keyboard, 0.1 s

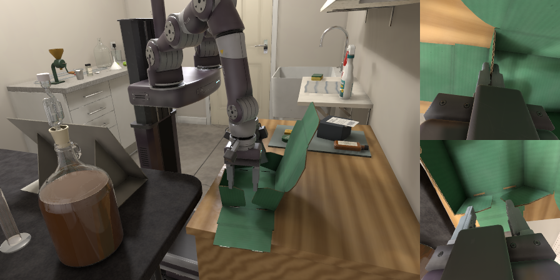R 72 431 669, 0 100 -1, 96 -1 -28, 59. L 170 464 882, 36 93 -10, -28 0 -96, 6. Base. Camera 519, -2 40 92, 100 5 0

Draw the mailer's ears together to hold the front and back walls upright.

R> d1 f2 L> x2
